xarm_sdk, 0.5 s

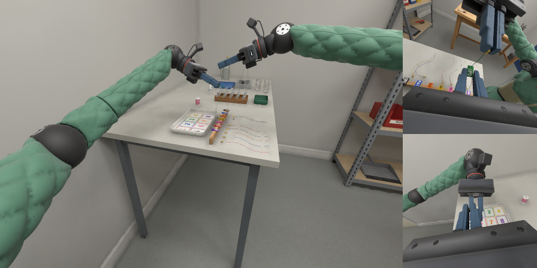R 755 -358 265, 53 75 -39, 82 -57 0, 5. L 770 -346 195, -66 -62 -43, -73 65 18, 14. Camera 146 -40 344, 82 -32 -47, -37 -93 0
right.set_servo_cartesian([754.5, -358.2, 265.5, 179.9, -66.7, 55.1])
right.set_gripper_position(36)
left.set_servo_cartesian([770.2, -346.0, 195.4, 156.6, -62.2, -110.8])
left.set_gripper_position(109)

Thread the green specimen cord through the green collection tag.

right.set_servo_cartesian([753.2, -359.3, 253.3, 179.8, -70.9, 55.2])
right.set_gripper_position(40)
left.set_servo_cartesian([770.5, -335.7, 208.6, 166.6, -62.8, -119.7])
left.set_gripper_position(80)
